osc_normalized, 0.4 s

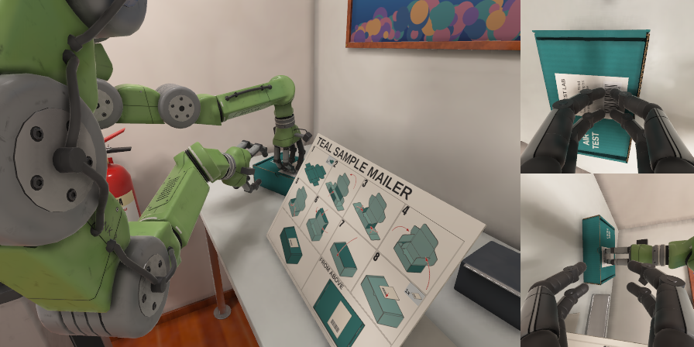R 391 164 167, 72 57 -39, 38 14 91, 59, tips 18 -37 147, 18 38 147, -18 38 147, -18 -38 147. L 560 262 90, 14 5 -99, -93 -33 -15, 5, tips 18 11 147, 18 -10 147, -18 -10 147, -18 12 147. Base. Camera 106 -524 490, 36 83 -42, 90 -42 -7

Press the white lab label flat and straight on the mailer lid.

[-0.006, -0.003, 0.003, 0.000, 0.000, 0.000, 0.06, 0.000, 0.000, 0.000, 0.000, 0.000, 0.000, 0.000, 0.000, 0.000, 0.000, 0.000, 0.000, -0.035, -0.011, -0.063, 0.000, 0.000, 0.000, 0.91, 0.005, 0.008, -0.003, 0.000, 0.000, 0.000, 0.000, 0.000, 0.000, 0.000, -0.006, -0.006, 0.000, 0.000, 0.000]
